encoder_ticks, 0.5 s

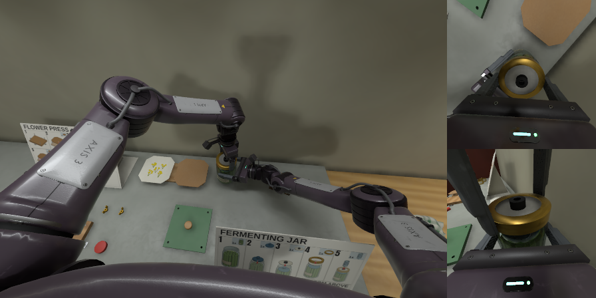R joints 54 24 -106 58 17 32 -116, 567 42 937, 28 92 -26, 96 -29 0, 96. L joints 94 1 -126 61 -59 21 92, 567 36 994, 0 0 -100, 88 47 0, 92. Torso joints 892. Base. Head 6 50. Camera 132 8 1598, 63 6 -77, 10 -100 0
2661,2319,839,2707,2237,2415,730,96,3123,2060,609,2743,1374,2283,3100,92,892,0,0,2048,2113,2621

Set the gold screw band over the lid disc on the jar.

2666,2327,837,2721,2237,2412,730,86,3131,2053,597,2751,1386,2292,2420,86,889,0,0,2048,2113,2620
